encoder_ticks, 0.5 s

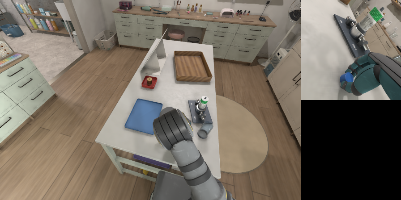R joints -55 52 -33 108 -31 23 110, 485 99 819, 0 0 -100, 68 -73 0, 17, tips 13 25 104, 18 54 105, 3 54 105. Torso joints 585. Base. Head 16 48. Camera 16 181 1555, 64 18 -74, 27 -96 0
1419,2636,1670,3272,1700,2305,3297,17,13,25,104,18,54,105,3,54,105,585,0,0,2048,2229,2594

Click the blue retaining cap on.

1436,2420,1672,3282,1690,2487,3199,1,15,45,96,17,40,100,4,47,102,584,0,0,2048,2229,2594
